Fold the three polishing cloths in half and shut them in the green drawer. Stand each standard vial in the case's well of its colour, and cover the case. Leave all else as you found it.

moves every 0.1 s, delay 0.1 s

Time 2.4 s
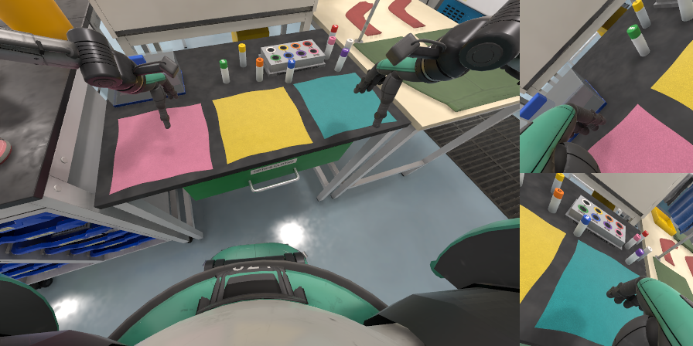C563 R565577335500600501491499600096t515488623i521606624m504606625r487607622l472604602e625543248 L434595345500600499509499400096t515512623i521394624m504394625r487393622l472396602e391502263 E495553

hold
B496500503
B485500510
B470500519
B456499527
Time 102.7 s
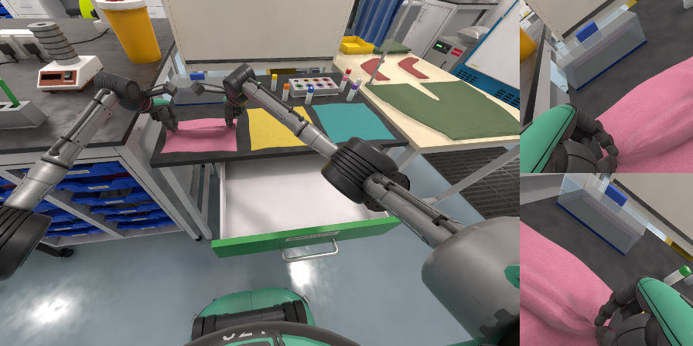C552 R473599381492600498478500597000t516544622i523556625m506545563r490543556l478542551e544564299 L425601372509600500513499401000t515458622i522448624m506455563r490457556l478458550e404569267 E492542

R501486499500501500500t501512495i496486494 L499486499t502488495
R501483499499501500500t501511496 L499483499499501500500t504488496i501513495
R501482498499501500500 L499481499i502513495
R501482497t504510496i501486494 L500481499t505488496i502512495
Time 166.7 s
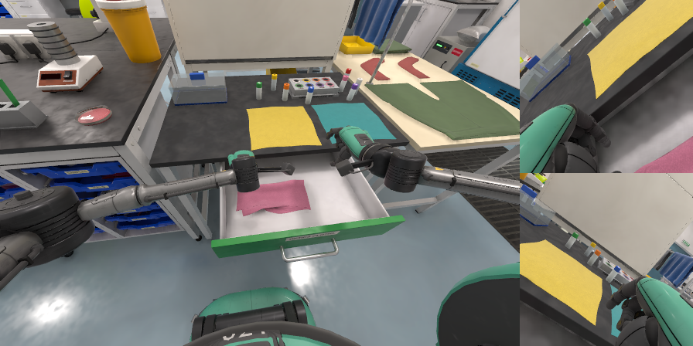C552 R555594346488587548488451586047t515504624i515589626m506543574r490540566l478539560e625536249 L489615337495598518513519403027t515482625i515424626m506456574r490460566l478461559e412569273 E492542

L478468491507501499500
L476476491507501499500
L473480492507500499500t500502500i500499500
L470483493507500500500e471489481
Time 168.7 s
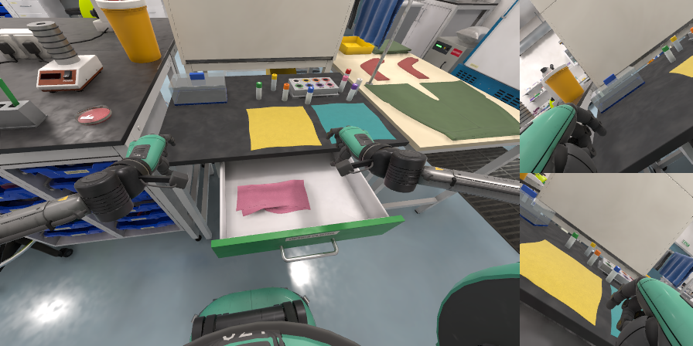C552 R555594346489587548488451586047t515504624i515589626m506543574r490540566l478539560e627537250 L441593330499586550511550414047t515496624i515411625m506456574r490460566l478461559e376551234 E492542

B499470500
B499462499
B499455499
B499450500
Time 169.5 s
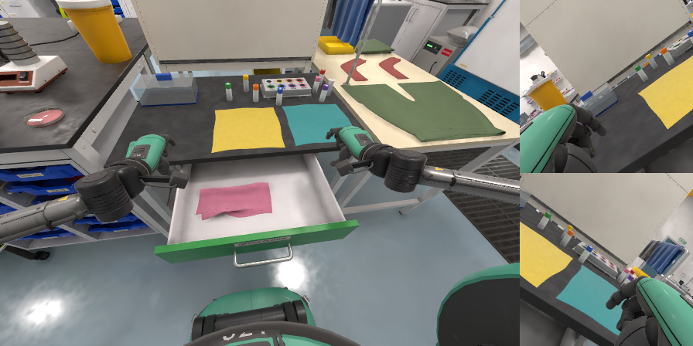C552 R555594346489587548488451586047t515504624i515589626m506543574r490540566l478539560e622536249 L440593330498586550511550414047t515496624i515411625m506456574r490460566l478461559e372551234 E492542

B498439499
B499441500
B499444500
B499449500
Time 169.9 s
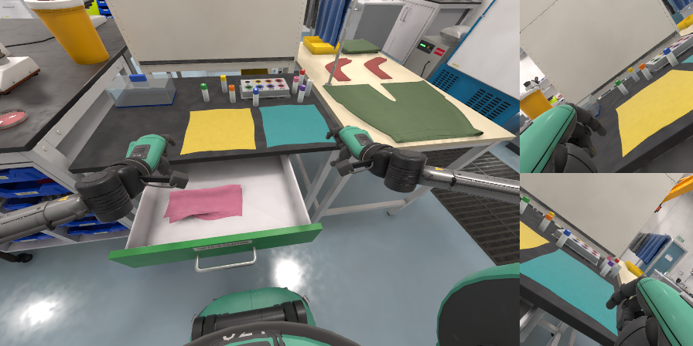C552 R555594346488587548488451586047t515504624i515589626m506543574r490540566l478539560e625536249 L440593330498586550511550414047t515496624i515411625m506456574r490460566l478461559e375551234 E492542

B498455499
B499461499
B499468500
B500477500
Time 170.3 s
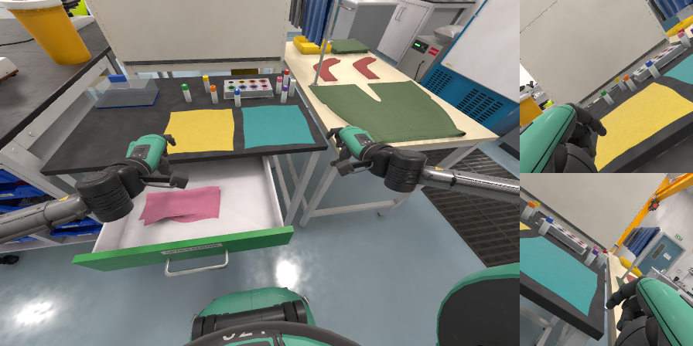C552 R555594346488587548488451586047t515504624i515589626m506543574r490540566l478539560e623536249 L440593330498586550511550414047t515496624i515411625m506456574r490460566l478461559e373551234 E492542

L498500500 B499486500
hold
hold
hold
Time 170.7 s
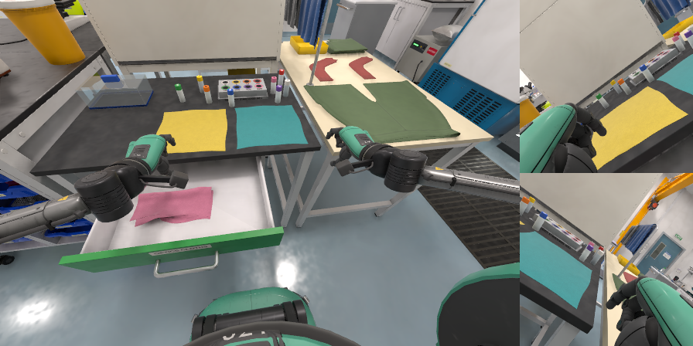C552 R555594346488587548488451586047t515504624i515589626m506543574r490540566l478539560e626536250 L440593330498586550511550414047t515496624i515411625m506456574r490460566l478461559e375551234 E492542

hold
hold
hold
hold
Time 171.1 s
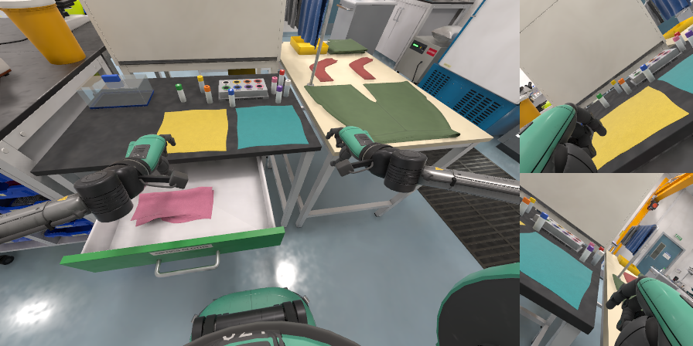C552 R555594346488587548488451586047t515504624i515589626m506543574r490540566l478539560e625536249 L440593330498586550511550414047t515496624i515411625m506456574r490460566l478461559e375551234 E492542

hold
R492499499t500497500i500503500 L496500500t500503500i500497500
R484500499 L493500500501500500500
R474500498501500500500 L488501501502501500500
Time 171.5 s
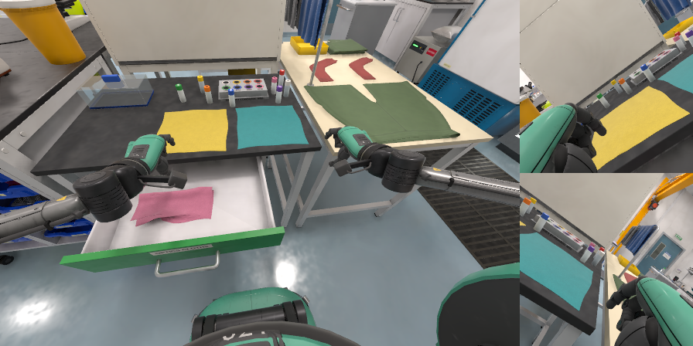C552 R550594345488587548488451586051t515502624i515591626m506543574r490540566l478539560e625544249 L438593330498586551511551415050t515498624i515408625m506456574r490460566l478461559e375550233 E492542

R467500498502499500500 L485502501502501500500
R459500497502499500500 L482503502502501500500
R454500497502499500500 L480503503503501501500
R452500497502499501500e467551517 L479505503503501501500
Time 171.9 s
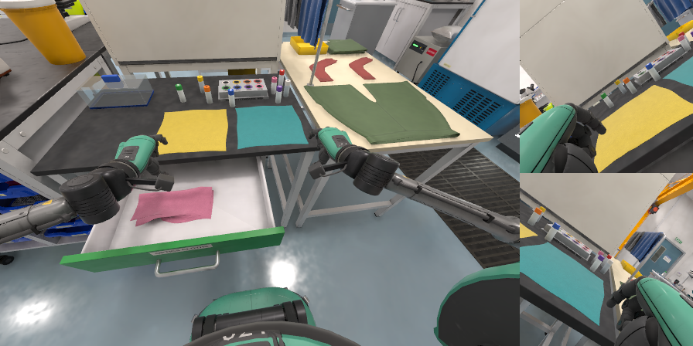C552 R536594344488586550487449585051t515502624i515592626m506543574r490540566l478539560e616569251 L432594331498584554510553416051t515498624i515408625m506456574r490460566l478461559e373548228 E492542

R452501498502499501500e464543519 L479506503503501500500
R453501498502499500500e462538518 L480506503503501500500
R453501498503499500500e460533517 L480506504503501500500
R454502499e460528515 L482508504503501500500
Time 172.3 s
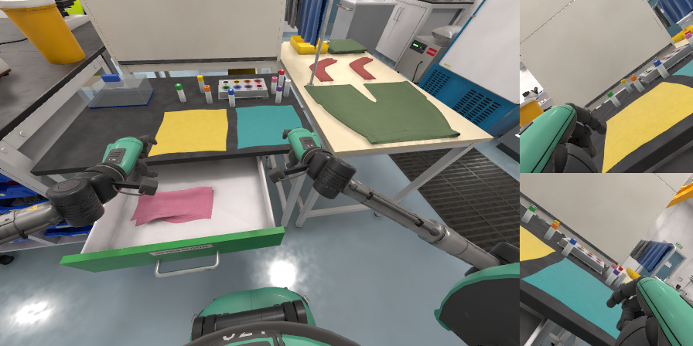C552 R516595343487584552487446583051t515502624i515592626m506543574r490540566l478539560e601586259 L423596332499582557508557418051t515498624i515408625m506456574r490460566l478461559e372546223 E492542

R454503499502499501500e459524514 L482509505504501501500
R454503499503499501500e459520513 L483510507504501501500
R454504500503499501500e459518512 L485513507504502500500
R453504501503499501500e459514510 L488514508504502500500
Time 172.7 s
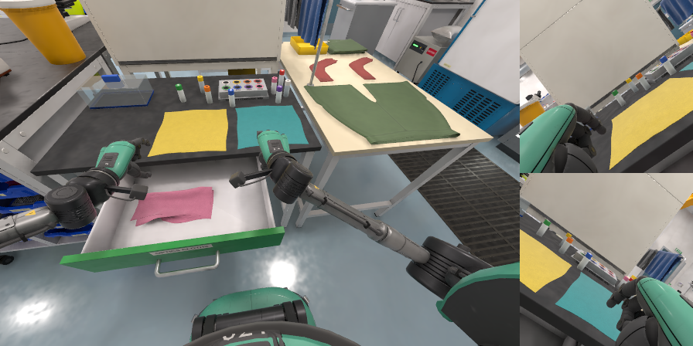C552 R494596343486582556486443581051t515502624i515592626m506543574r490540566l478539560e583595264 L416601335500578562506562422051t515498624i515408625m506456574r490460566l478461559e372546222 E492542

R454505501503499501500e460511509 L491515509504501500500
R455507501504499501500e462508507 L494515511
R456512502505498501500e465507505 L497516513
R462517506505498501500e471504503 L499515515
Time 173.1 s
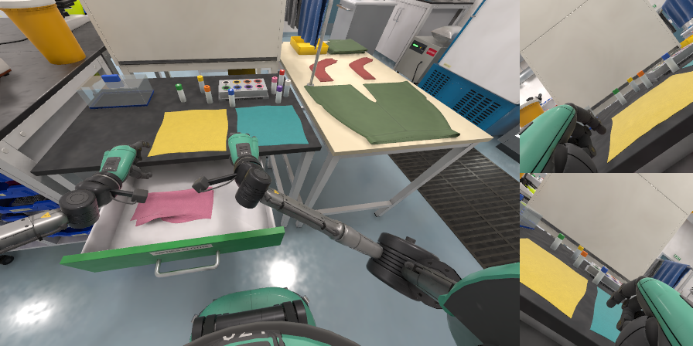C552 R475600344484578560485438577051t515502624i515592626m506543574r490540566l478539560e567599268 L413608341500577564506564424051t515498624i515408625m506456574r490460566l478461559e373550225 E492542

R470524510504498500500e478502502 L499514515
R483526517e486500503 L499512514
R493526523e492499505 L499510513
R499519523e495498505 L499507511
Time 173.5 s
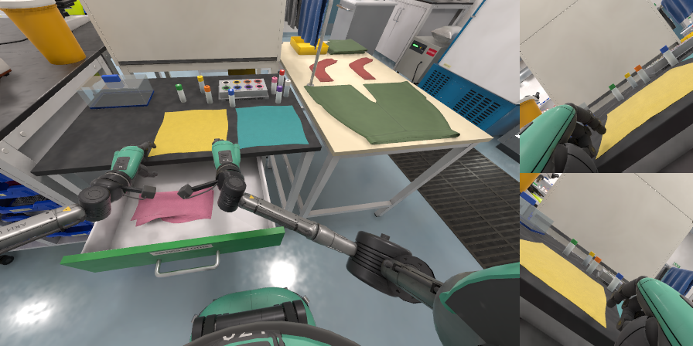C552 R468609351483577562484436575051t515502624i515592626m506543574r490540566l478539560e560599269 L413613346500577564506564424051t515498624i515408625m506456574r490460566l478461559e375555230 E492542

R500513518500500501500e496497504 L499504508
R500505509 L500501504
hold
hold
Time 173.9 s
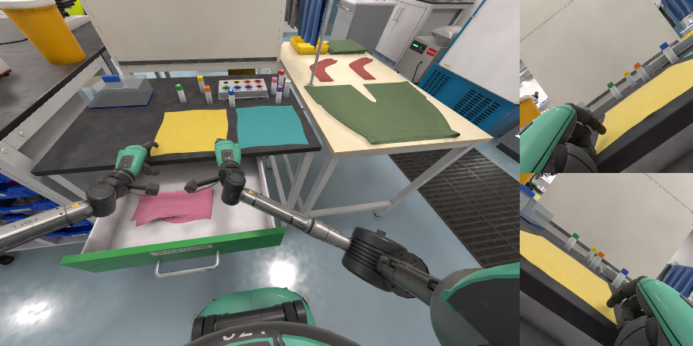C552 R468613356483577562484436575051t515502624i515592626m506543574r490540566l478539560e558598270 L413614348500576564505564424051t515498624i515408625m506456574r490460566l478461559e376556232 E492542

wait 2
R500500500
R500501500 L500500500
L500501500
R500501500 L500502500
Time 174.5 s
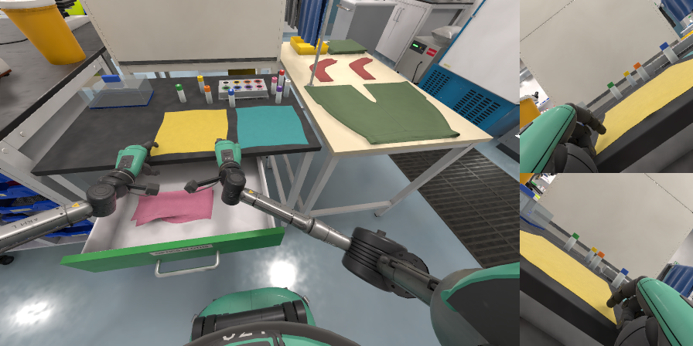C552 R468613356483577562484436575051t515502624i515592626m506543574r490540566l478539560e558598270 L413614348500576564506564424051t515498624i515408625m506456574r490460566l478461559e376556232 E492542

R500501500
R500502499 L500501499
R500502499 L500501499
L500502500
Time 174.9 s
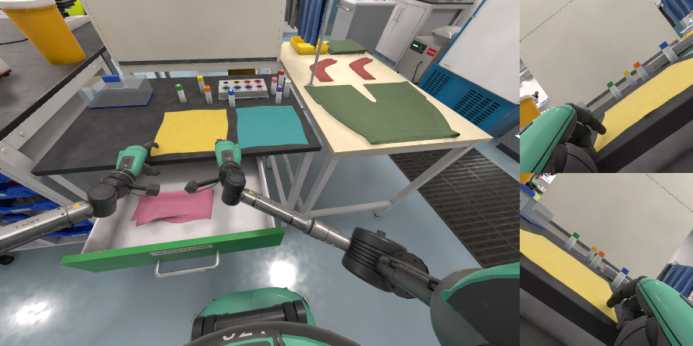C552 R468614355483577562484436575051t515502624i515592626m506543574r490540566l478539560e558599270 L413615348500577564506564424051t515498624i515408625m506456574r490460566l478461559e376557232 E492542

R500501500 L500502500
R500502500 L500502500
R500502500 L500502500
R500502500
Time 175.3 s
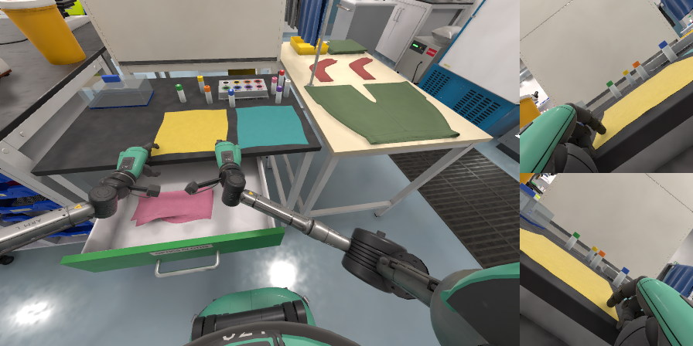C552 R468615355483577562485436575052t515502624i515593625m506543574r490540566l478539560e558599270 L413616348500576565506564424051t515498624i515408625m506456574r490460566l478461559e376557233 E492542

R500502501 L501502500
hold
Ri501499500
L500502500
Lm500501500
hold
Rm499500501
Ri500498500
R500502500
R500502499 L501502498
R501502498i501498501 L501502497
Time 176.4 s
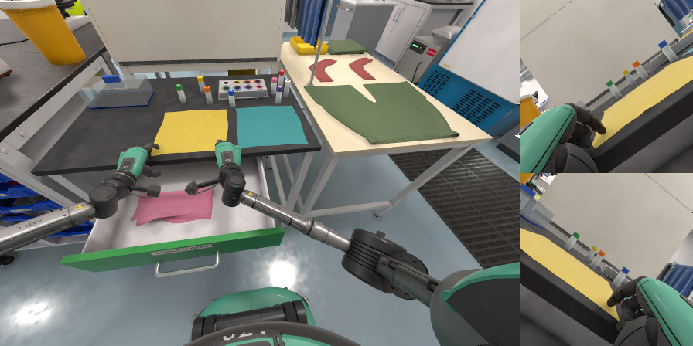C552 R468615355483576562485436575052t515502624i515593625m505544574r490540566l478539560e558599270 L412616348500576564505564424051t515498624i515408625m506456574r490460566l478461559e376557233 E492542

R501502496 L501502495
R501502494i501497501m501500501 L501502494m500502499
R501501493 L501502493
R501501493i500494501m501500500 L501502492
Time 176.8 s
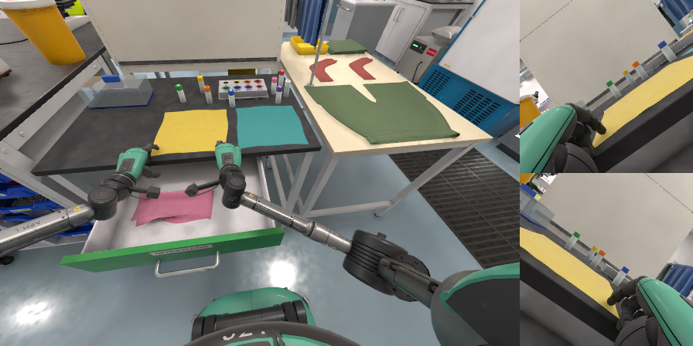C552 R468615353483577562485436575053t515502624i516595625m506544575r490540566l478539560e559599268 L413616346500576564505564424051t515498624i515408625m506456575r490460566l478461559e376557231 E492542

R501501493i500493501m500500499 L501502492
R501501493 L501500493
R501501493i500492501 L501500493m500499500
R501502493i500491500 L501500493
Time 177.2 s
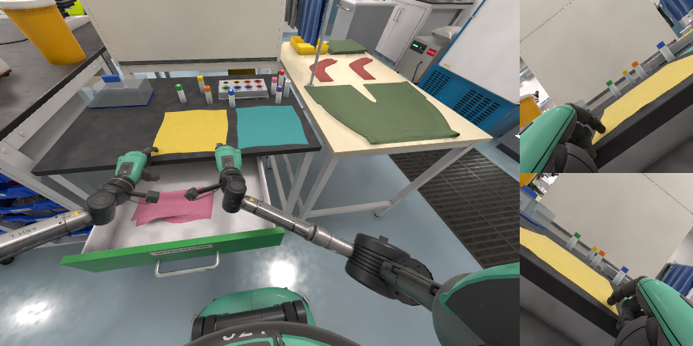C552 R469615351483576562485436575053t515502624i515595625m506544574r490540566l478539560e560600267 L413616343500576564505564424051t515498624i515407625m506458574r490460566l478461559e375556229 E492542

R501502492 L501501493
R501502492i500491500 L501501493i500502501
R501501492i500491501 L501501493i500503501
R501502493i500491501 L501501493
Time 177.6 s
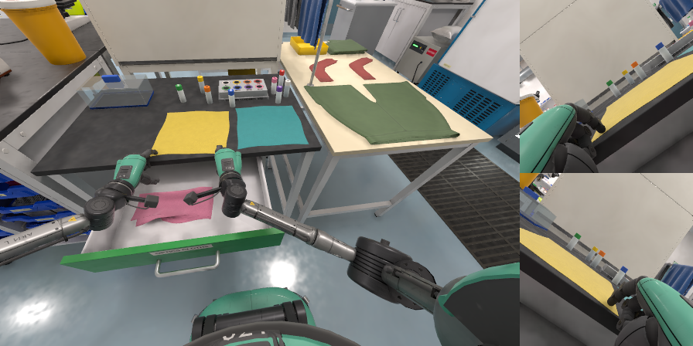C552 R469615348483576562485436575052t515502624i515594625m506544574r490540566l478539560e561601266 L414617340500576565506564424052t515498624i515406625m506457574r490460566l478461559e375555228 E492542

R501502493i500491501 L501501493
R501502493i500490501 L500501493i500505500
R501502493 L500501494
R501502494 L501501495
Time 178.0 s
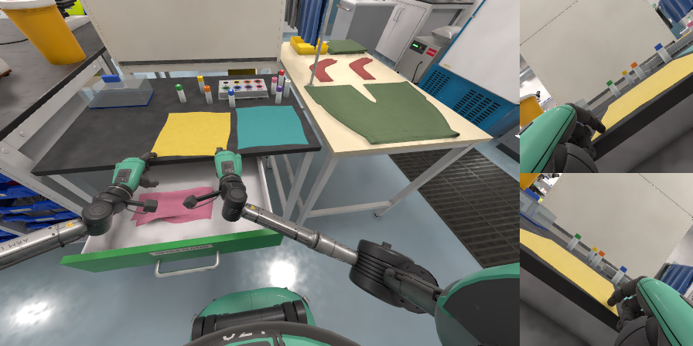C552 R469615345483576562485435575052t515501624i515594625m506544574r490540566l478539560e561601264 L414617338500576565506565424052t515498624i515406625m506457574r490460566l478461559e374555226 E492542

R501502495i501489502 L501501496i500506501
R501502496
L500501499i501507501
Ri500488501 Li501508501
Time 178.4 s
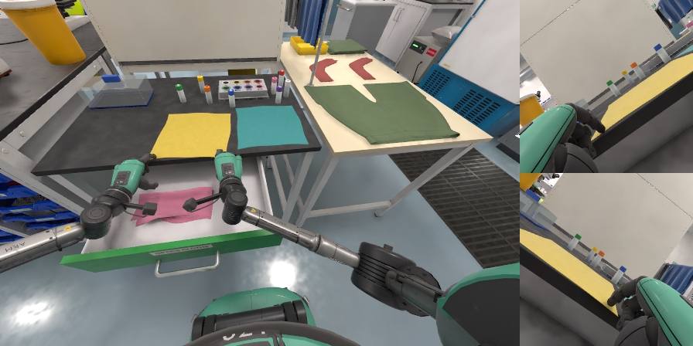C552 R470615344483576562485435575052t515501624i515594626m506544574r490540566l478539560e562602264 L414617337500576565506565424052t515498624i515406625m506457574r490460566l478461559e374554226 E492542

Ri500487501
hold
R500502499 Li500509501
Ri501487500
R500501499 L500500499499501500500i500510501
R500499499498500499500i501487500 L501497500498501500500
R500496500496500499500 L501492501496500500500
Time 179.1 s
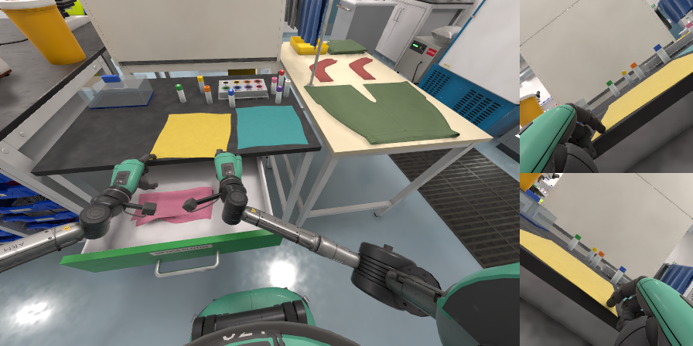C552 R470614344483577561484436576050t515501624i515590625m506544574r490540566l478539560e562602264 L414616337500577563505563423051t515498624i515409626m506457574r490460566l478461559e374554225 E492542

R500492501494500499500 L501488503494500500500
R499491502493500499500i500492501 L500488505493500499500
R499492503493500499500i500495501 L500490507493501499500i500498500
R499494504493500499500i500503500 L500494510493500499500i500494499
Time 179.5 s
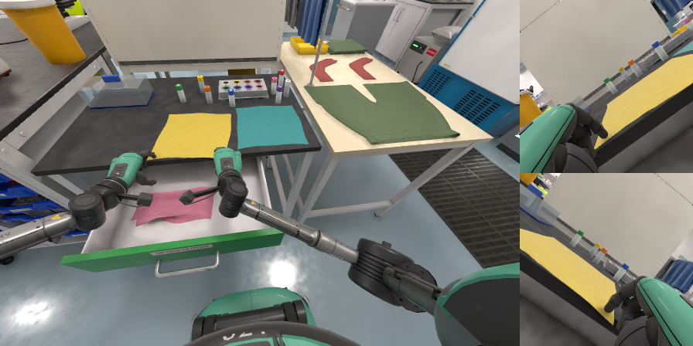C552 R470611345484583554483444581046t515501624i515581626m506544574r490540566l478539560e560601266 L414612338501583556505555417048t515498624i515414626m506457574r490460566l478461559e373551226 E492542

R500495505493500499500i500509500 L500496513493500499500i500493499
R500496507494500500500i500510499 L501497514494500499500
R499498507494500500500 L500498514494500500500
R499500506495500499500 L500500511495500500500
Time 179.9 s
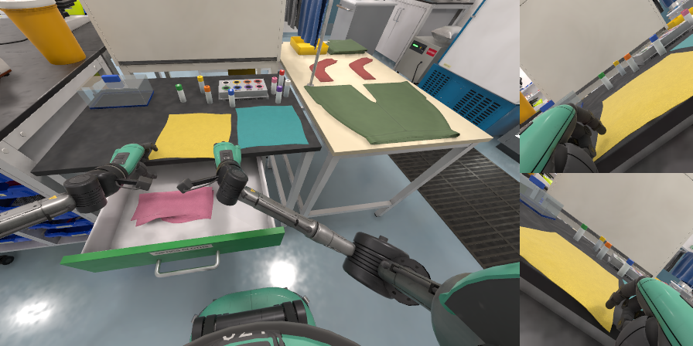C552 R469610347485587546483452586051t515501624i515591625m506544574r490540566l478539560e558599268 L415612344502588548506548412051t515498624i515408625m506457574r490460566l478461559e374551230 E492542

R499502504497500499500 L500504507
R500504502 L500505502
L500503500
hold
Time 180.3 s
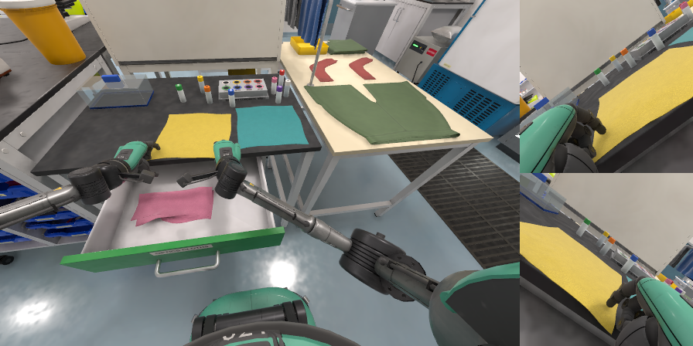C552 R469611348486588545483453587052t515501624i515592625m506544574r490540566l478539560e557599269 L414613345502588547506546412051t515498624i515408625m506457574r490460566l478461559e375552232 E492542

hold
R500500500 L500500500
R500501500 L500501500
R500502500 L500502500
R500503499 L500502500
R500503499 L500502500
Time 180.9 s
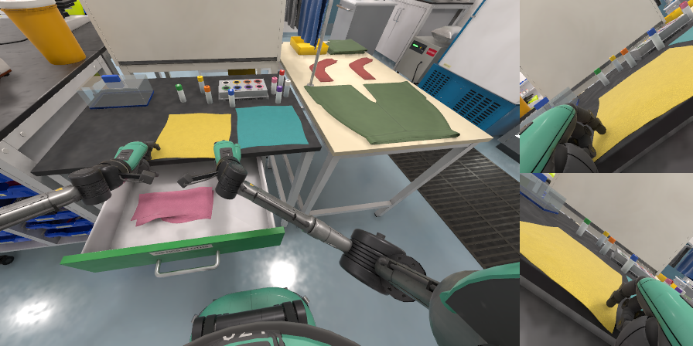C552 R469612348486588545483453587052t515501624i515592625m506544574r490540566l478539560e557599269 L414614345502588547506547412051t515498624i515408625m506457574r490460566l478461559e375552232 E492542

R500503500 L500503500
R500503500
Ri500499500 L500503500
R500503501499500500500 L500503500
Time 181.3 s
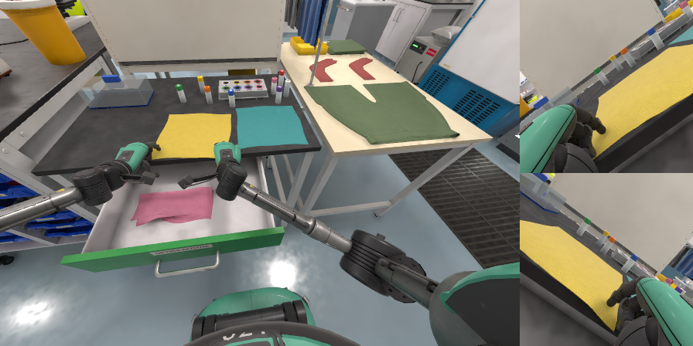C552 R469613348485588545483453586052t515501624i515594625m506544574r490540566l478539560e557599269 L414614345502588547506547412052t515498624i515407625m506457574r490460566l478461559e375553232 E492542

Ri500498501
Li500501501
Li500502501
hold
R500503501i500498500
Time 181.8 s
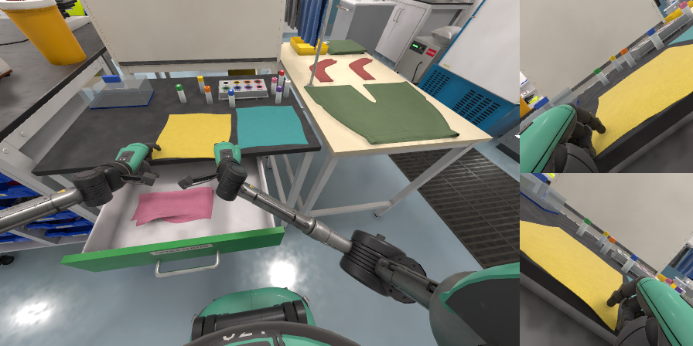C552 R469613348485588545483453586052t515501624i515593625m506544574r490540566l478539560e557599269 L414614345502588547506547412052t515498624i515407625m506457574r490460566l478461559e375553232 E492542

Ri500497500 Li501503500
hold
R500502500 L500503499
R500502499 L501502497
R501502498i500496501 L501502496
R501502497 L501501495i500505501
R501502496 L501501493
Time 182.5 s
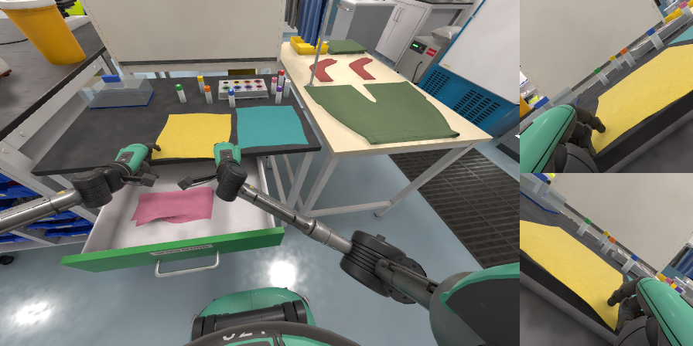C552 R469613347485588545483453587053t515501624i515595625m506544574r490540566l478539560e558600268 L415615344502588547506547412052t515498624i515405625m506457574r490460566l478461559e375552231 E492542

R501502496i500493501 L501502492i500506501
R501502496 L501502492
R501502496i501491501 L501501493
R501502495 L500501493i501508501
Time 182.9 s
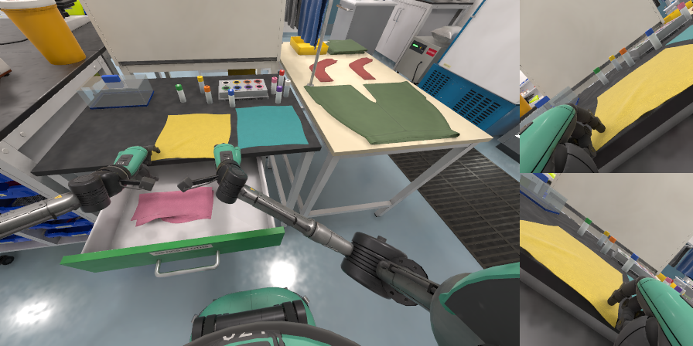C552 R469613346485588545483453587053t515501624i515596625m506544574r490540566l478539560e558600268 L415615341502588547506547412053t515498624i515405625m506457574r490460566l478461559e374552229 E492542

R501502495i501490501 L500502493
R500502495 L501502492i500509501
R500502495i500490501 L501502492
R500502495i500490501 L501502492i500510501
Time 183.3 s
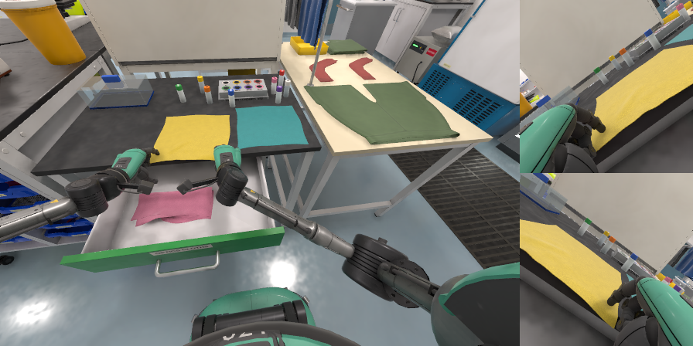C552 R469613344485588545483453586053t515501624i515594625m506544574r490540566l478539560e558600267 L415615338502588547506547412052t515498624i515405625m506457574r490460566l478461559e374551227 E492542

R501503496i500489501 L501502492
R501502496 L501502493i501511501
R501502496i501489501 L501502494
Ri501489501 L500502495i501512501
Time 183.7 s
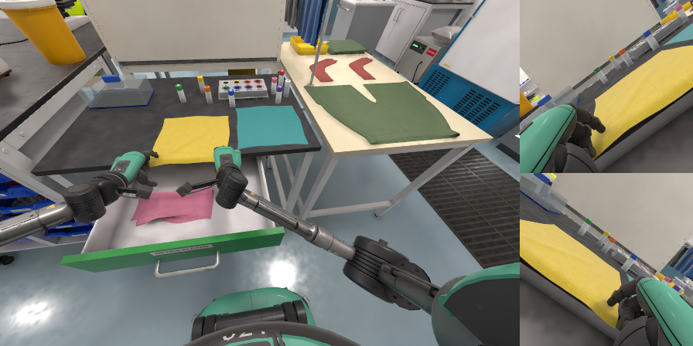C552 R470613343485588545483453586052t515501624i515593625m506544574r490540566l478539560e559601266 L416615336502588547506547412052t515498624i515406625m506457574r490460566l478461559e373550226 E492542

R500503498i501489501
R500502498 L500502498
hold
Ri501488501 Li500512501
hold
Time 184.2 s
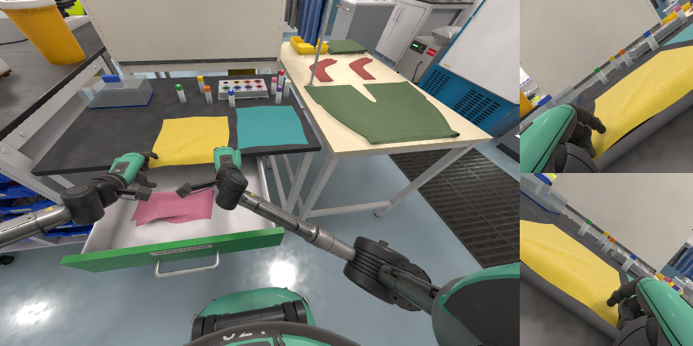C552 R470613342485588545483453586052t515501624i515593625m506544574r490540566l478539560e559601266 L416614335502588548506547412051t515498624i515408625m506457574r490460566l478461559e373550225 E492542

hold
L500502498
R500503499500500500500i500488500 L500502498500500500500
R500503499503500500500 L500502499503500500500i501511501
R500503499506500501500t500502500i500495500 L499502499506500501500t500497501i500505501
R500502500509500501500t500508500i500493500m500500499r500500499l501500499 L499502500510500501500t501492501i501507501m500500499r500500498l501500499
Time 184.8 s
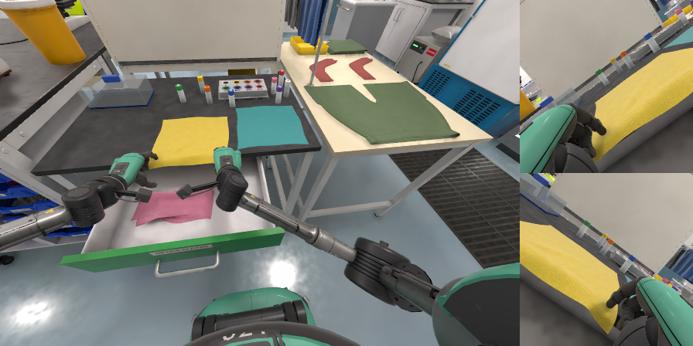C552 R470613343485586550483448584050t515502624i515589625m506544574r490540566l478539560e560601265 L416614335502586552506552414049t515498624i515410626m506457574r490460566l478461559e373551225 E492542

R500502501512500502500t500504500i500499500m500500501r500500501l501500500 L499502501512500501500t500492500i500506500m500500497r500500497l501500497
R500500502513500502500i500495500m500499500r499500500 L500501501513500501500t500493500i500507500r500500497
R500500502513500502500t500507500i500491500m500500498r500500498l500500498 L500500501513499502500t500503499i500497499m500500501r500500501l500500501
R500500501513500502500t500500499i500498500m500500499r500499500l500499500 L500499501513499502500t500501499i500500499m500500503
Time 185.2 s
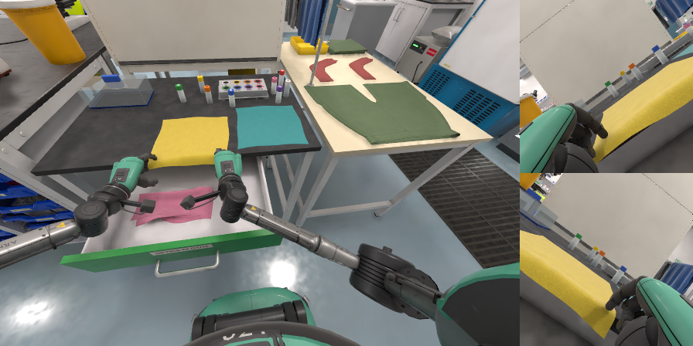C552 R470613344483575564485434574041t515507625i515584625m506543574r490540566l479539559e562602262 L415614336500575566505566425039t515490625i515416626m506457572r490460564l479461557e374554224 E492542

R500500501512500502500t500506500i500495500r500500499l500500499 L500499502512500501500t500501500
R500500501509500501500t500501500i500502500m500500502r500500501l500500501 L500500501510500501500t500494500i500507500m500499500r500499500
R499500501506500501500t500505500i500498500m500500501 L501500501506500500500t500496500i500504500m500499500r500500501
Rt500504500i500496500 L500500501t500496500i500505500
